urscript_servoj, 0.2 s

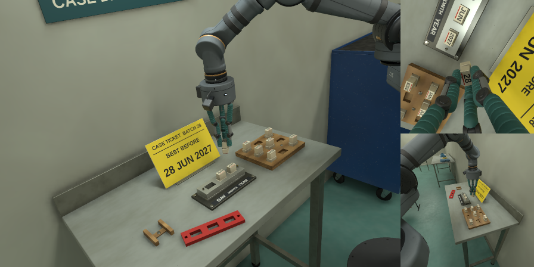R joints -32 33 56 72 -17 61 43, 653 75 105, -1 -1 -100, 86 51 -1, 18. Torso joints 858. Base. Camera 539 874 529, 21 -88 -43, -98 -16 -15
servoj([-0.5563, 0.5706, 0.9753, 1.2651, -0.2938, 1.0641, 0.7449])
rq_move(219)
set_torso([0.858])
set_base([0.000, 0.000, 0.0000])

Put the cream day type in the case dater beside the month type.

servoj([-0.5823, 0.4853, 1.0614, 1.0708, -0.3312, 1.1973, 1.1245])
rq_move(236)
set_base([0.000, 0.000, -0.0002])
